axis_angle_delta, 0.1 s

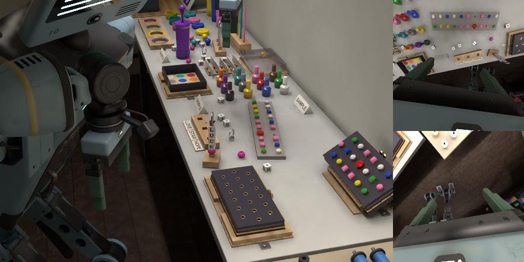R 332 -315 260, 0 0 -100, 0 -100 0, 110. L 414 406 291, 0 0 -100, 0 -100 0, 110. Base. Camera 670 -1061 827, -20 84 -50, 97 24 0

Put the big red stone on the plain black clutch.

right position: 0.0 0.0 0.0
left position: 0.0 0.1 0.0; rotation: -0.06 -0.02 1.00 0.3
base: 0.0 0.0 0.0
